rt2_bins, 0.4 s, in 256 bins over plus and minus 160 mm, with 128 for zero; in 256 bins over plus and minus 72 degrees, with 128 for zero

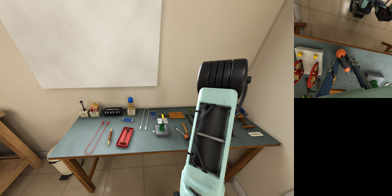R 385 -286 44, 23 7 -97, -36 93 -1, 32. Base. Camera 9 118 666, 84 -16 -51, -18 -98 0

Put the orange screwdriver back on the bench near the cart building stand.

0 128 129 198 128 128 128 255 128 128 128
